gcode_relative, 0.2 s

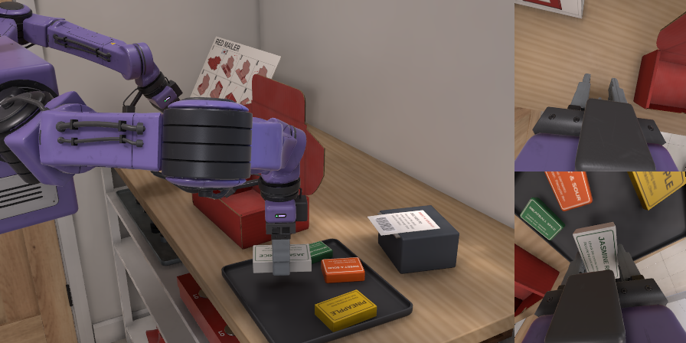R 424 -300 62, 0 0 -100, -54 -84 0, 57. L 508 238 144, 50 -3 -86, -6 -100 0, 36. Base. Camera -72 -1025 596, 49 78 -39, 84 -54 -3

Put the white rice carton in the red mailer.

T1 G91 G1 X20.3 Y44.7 Z19.7 A0.1 B-0.1 C6.1 S55.1
